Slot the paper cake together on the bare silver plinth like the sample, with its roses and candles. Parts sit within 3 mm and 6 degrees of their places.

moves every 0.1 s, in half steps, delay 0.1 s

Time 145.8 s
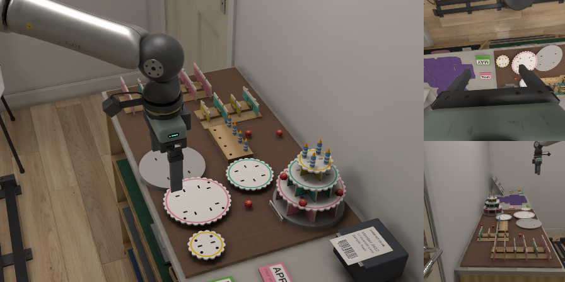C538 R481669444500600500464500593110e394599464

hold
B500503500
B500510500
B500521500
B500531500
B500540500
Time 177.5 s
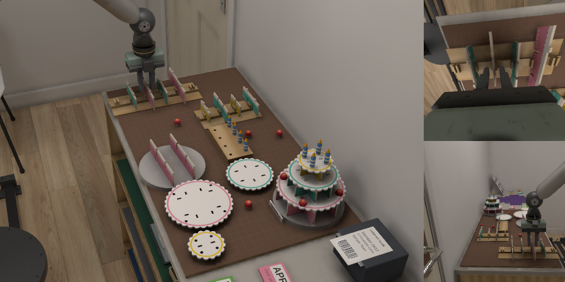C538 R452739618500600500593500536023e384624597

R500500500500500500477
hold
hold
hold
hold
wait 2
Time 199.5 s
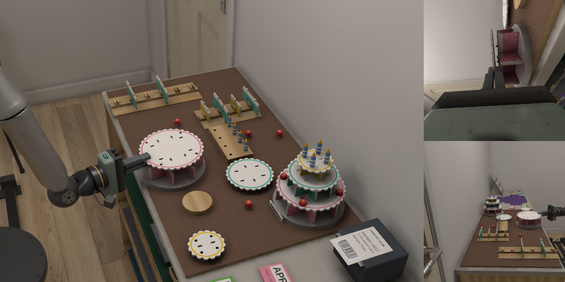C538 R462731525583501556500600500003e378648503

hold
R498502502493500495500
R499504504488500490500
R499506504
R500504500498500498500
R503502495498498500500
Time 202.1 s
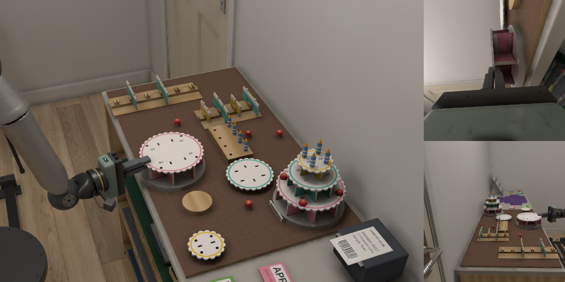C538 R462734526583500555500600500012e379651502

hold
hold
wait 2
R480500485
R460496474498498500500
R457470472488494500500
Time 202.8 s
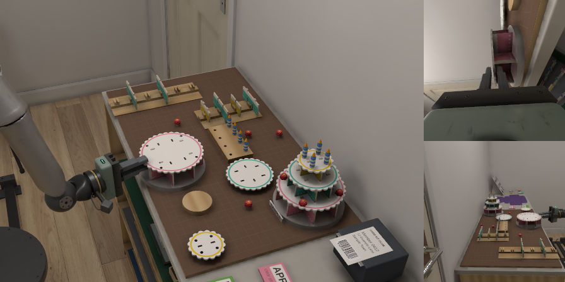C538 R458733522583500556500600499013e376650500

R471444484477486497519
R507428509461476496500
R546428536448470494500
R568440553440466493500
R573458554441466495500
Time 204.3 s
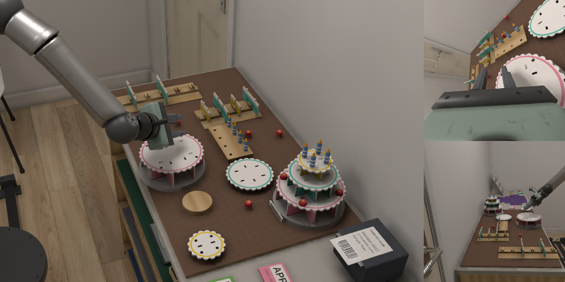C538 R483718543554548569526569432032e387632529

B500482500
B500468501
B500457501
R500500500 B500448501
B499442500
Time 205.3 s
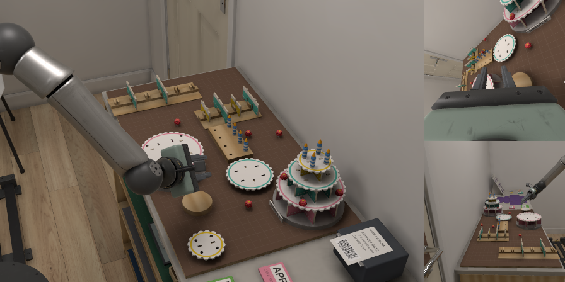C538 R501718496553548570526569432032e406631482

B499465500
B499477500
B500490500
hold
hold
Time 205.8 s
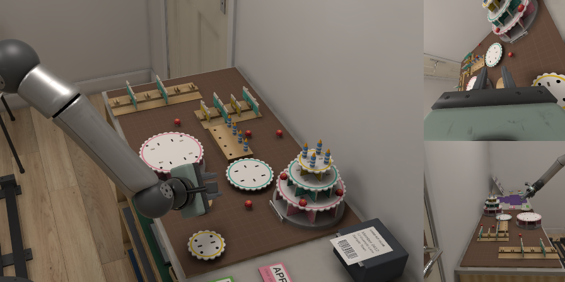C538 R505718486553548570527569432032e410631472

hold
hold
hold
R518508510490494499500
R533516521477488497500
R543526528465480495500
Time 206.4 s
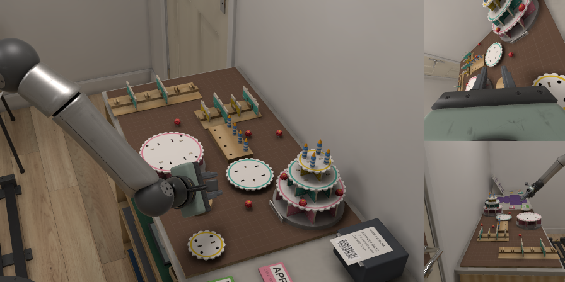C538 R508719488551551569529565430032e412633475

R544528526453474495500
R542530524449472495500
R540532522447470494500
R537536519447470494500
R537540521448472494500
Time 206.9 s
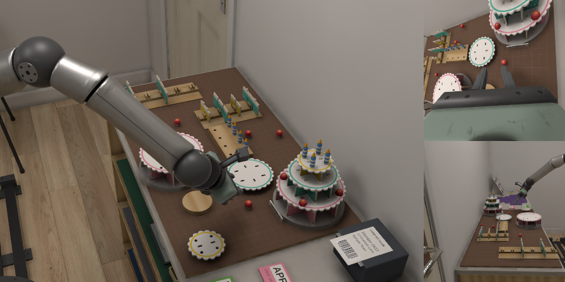C538 R519727494539577551552527419032e421640491

R535544519455476495500
R531546516465482495500
R518542510481490497500
R505532503
R500518500
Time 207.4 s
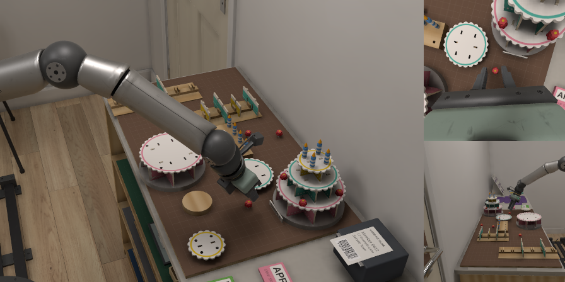C538 R526739498535588531566500425032e426649500

R500506500
hold
hold
hold
R500516500
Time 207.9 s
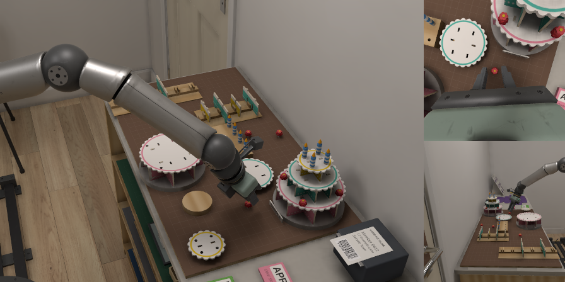C538 R526740498535588532566500425032e426649500

R500530500
R500526500
R500512500
R500504500
hold
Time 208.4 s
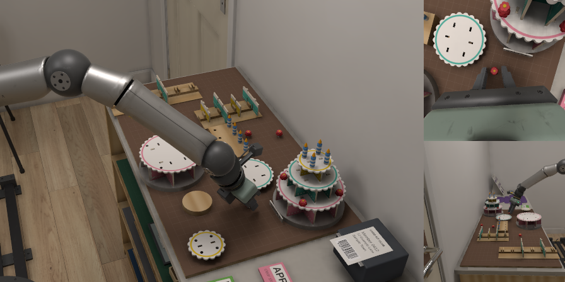C538 R526745498535588532566501425032e427652500

R500500500498500500485
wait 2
R500500500500500500497
hold
R500500500500500500496
R500500500500500500509
hold
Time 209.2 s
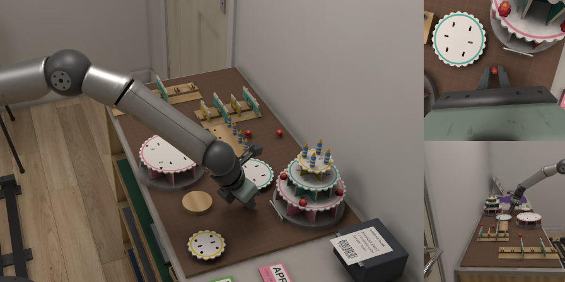C538 R526745498535588531566500425017e427652500

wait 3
R498478500
R493454505500498500500
R477444522500488500500
R461448538500478500500
R452454546500470502500
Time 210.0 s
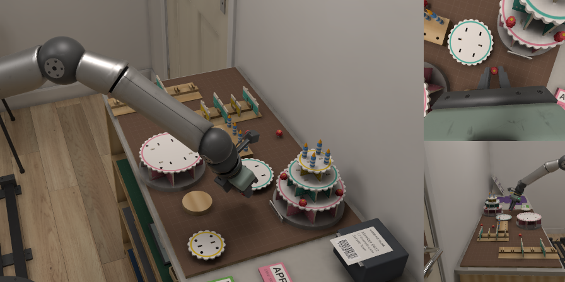C538 R521735503533588534572500431017e423642502

R450462546500466502500
R450470546500464502500
R452472546502464500500
R452476546502466500500
R448478546500466502500
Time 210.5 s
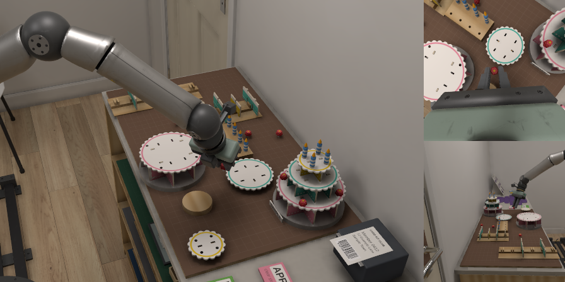C538 R508726516520588543591500458017e418631503

R445480553500464502500
R443486553500466500500
R449500548500474500500
R457516539500484502500
R477526522500492502500
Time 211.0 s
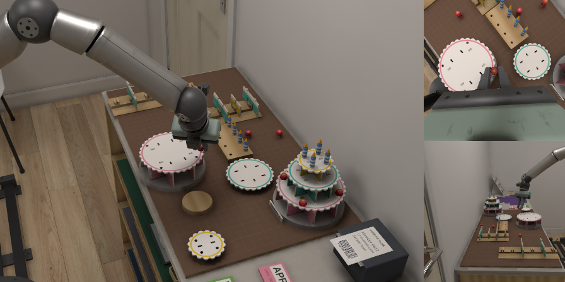C538 R494725529508588546599500483017e413624507

R493524507
R500516500
R500508500
hold
R500502500
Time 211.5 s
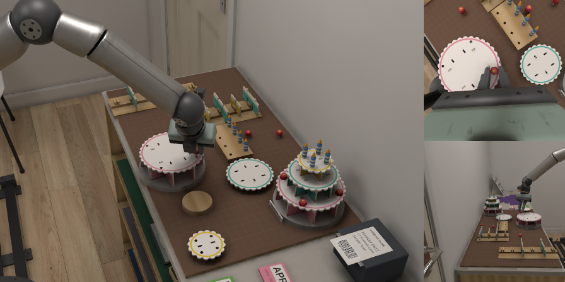C538 R493728530507588547599501484017e414625507

hold
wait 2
R502502498
R502504498
R502506498498500498500
R500506500
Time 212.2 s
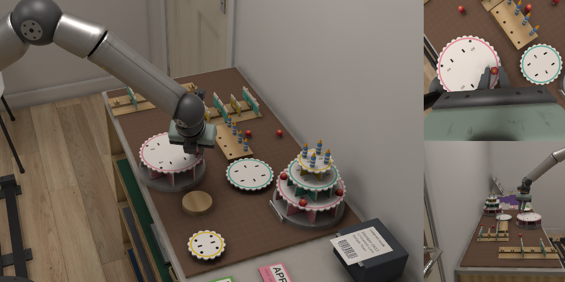C538 R493729529507588546599500484017e414626507

R500504500500500500500
R500502500
hold
hold
R500506500
R500512500
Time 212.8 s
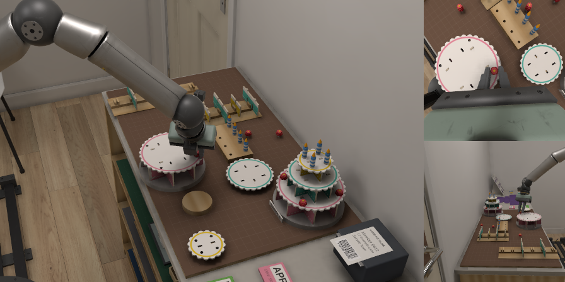C538 R493730529507588546599500484017e415626507

R500514500
R500510500
hold
R500504500
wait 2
R500502500
R500500500500500500512
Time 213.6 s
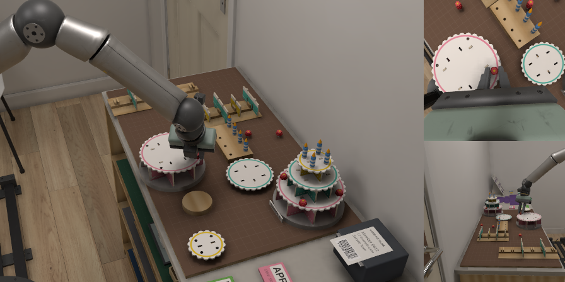C538 R493732529507588546599500484017e415627507

hold
hold
hold
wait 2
R498476500
R495456505498500500500
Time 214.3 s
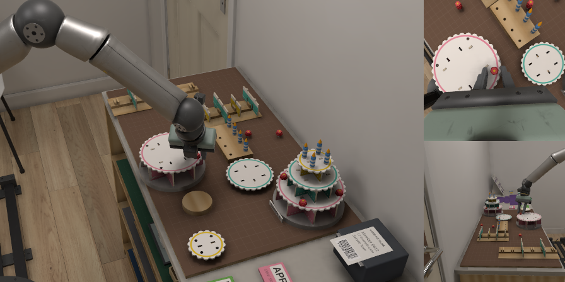C538 R493730529507588546599500484029e415626507

R487458532492500501500
R478476568488500502500
R473492589482500503500
R471502593476500504503
R474512597472500504500
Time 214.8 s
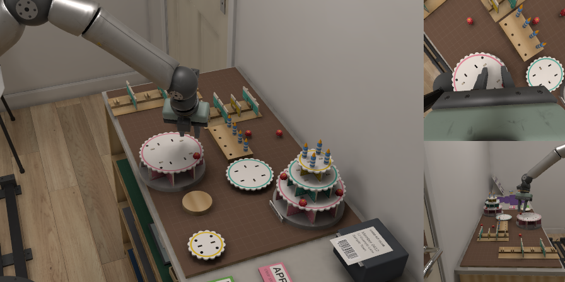C538 R487724547505594534599500484032e408620522

R476518597471500506500
R476522595473500506500
R476524595472500504500
R475528593474500504500
R479534588478500503500
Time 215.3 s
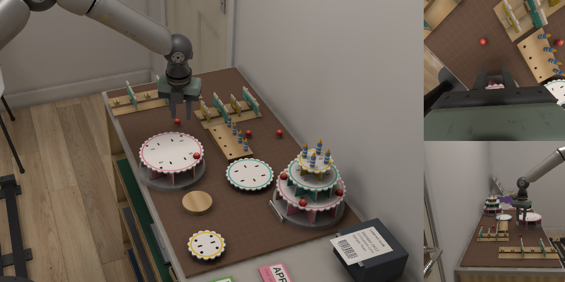C538 R480730573501600508599501484032e404627548

R482538571484500502500
R488540552492500501500
R494536527
R499530506
R500518500500498500500
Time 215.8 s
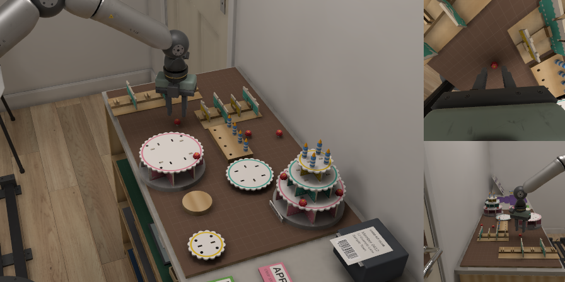C538 R477740585500600500599500484032e404636558

hold
R500502500
hold
hold
hold
R500516500500502500500
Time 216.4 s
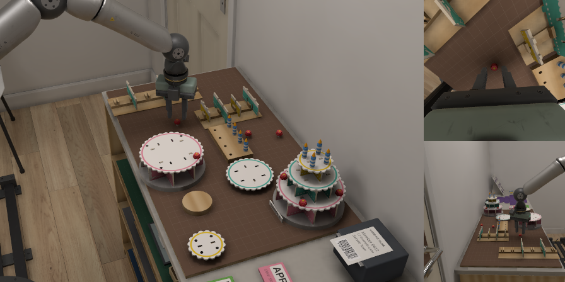C538 R477741585499600500599501485032e404637559

R500530500
R500524500
R500510500
R500504500
hold
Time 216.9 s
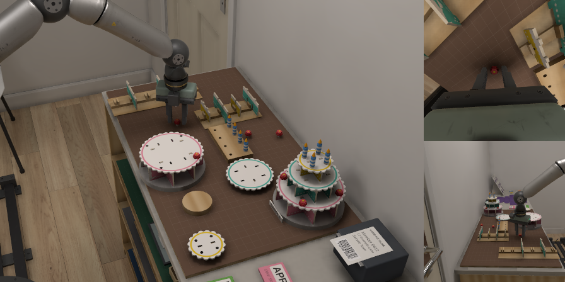C538 R477746585499600500599501484032e405639559

R500500500500500500484
hold
hold
R500500500500500500497
hold
R500500500500500500496
R500500500500500500509
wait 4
R500476498
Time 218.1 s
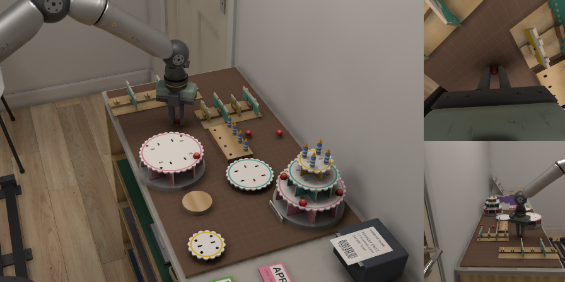C538 R477746585499600500599501484018e405639559

R501454492500502500500
R504440471500508498500
R508438446500516500500
R509440428500524500500
R512446415500530500500
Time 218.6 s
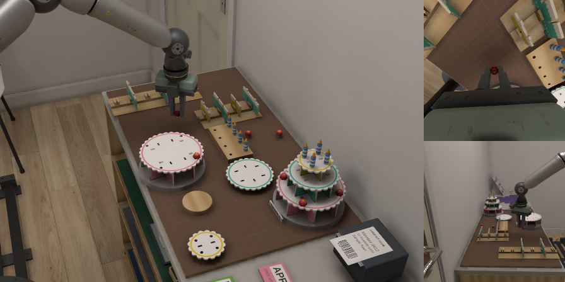C538 R479731574500600500596500473018e402629554

R513456411500530502500
R513466409498528502500
R511488422498522500500
R508510442500514500500
R505524469
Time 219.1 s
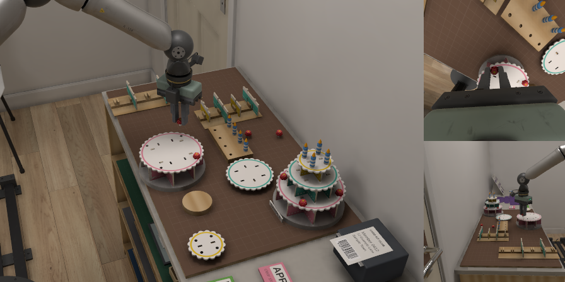C538 R482725553500600500588500452018e403623545

R501526490
R498518502
R500508502
hold
hold
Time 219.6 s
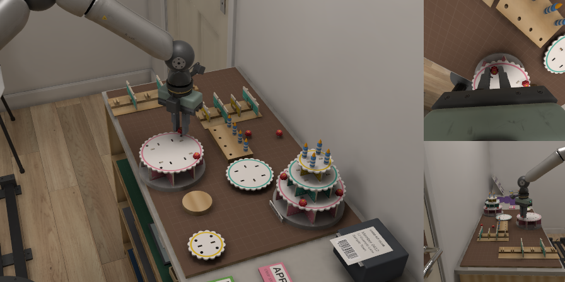C538 R482729551500600500587501451018e404625545

R500500500
hold
hold
R500502500
R500506500502500500500
R500508500
R500508500
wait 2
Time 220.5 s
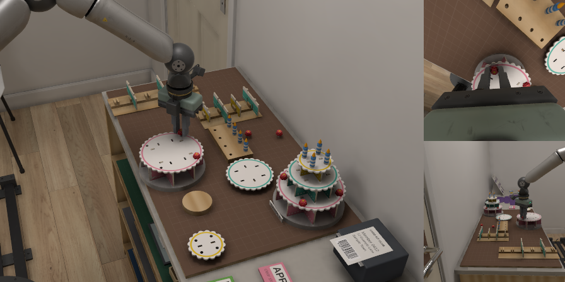C538 R482731551500600501587501452018e405625545

hold
R500506500
R500512500
R500514500
R500510500
hold
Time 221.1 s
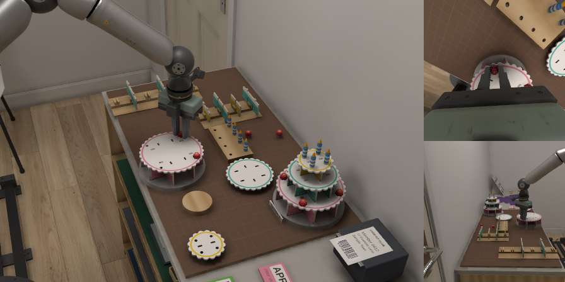C538 R482733551500600501587501451018e405626545

hold
hold
R500500500500500500512
hold
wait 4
R502478500
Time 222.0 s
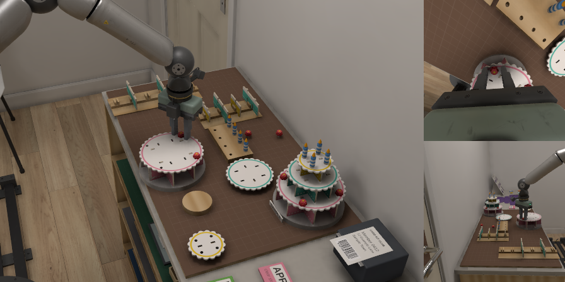C538 R482733551500600501587501451030e405626545

R511456504500502498500
R539454516505510493500
R569468530510522488503
R595482540515536482500
R610492546521544475500
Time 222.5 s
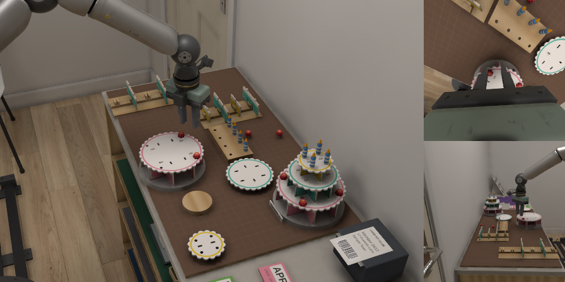C538 R493724556507600506581498441033e408629545

R617504549524550472500
R614516546524550472500
R607530543522546472500
R594542537519542475500
R567554526513530482500
